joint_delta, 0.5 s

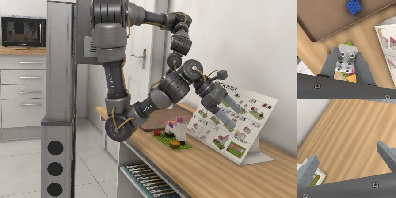R joints 6 -2 22 135 -43 -88 50, 502 -346 252, 75 -23 -63, -42 -89 -19, 110. L joints 86 28 -116 127 -69 -19 78, 368 199 146, -1 0 -100, 95 -31 -1, 30. Torso joints 846. Base. Camera 112 -1443 566, 9 97 -24, 99 -7 7

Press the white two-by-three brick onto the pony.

R500498501500504501494500 L521349540416482571803470 B500500500
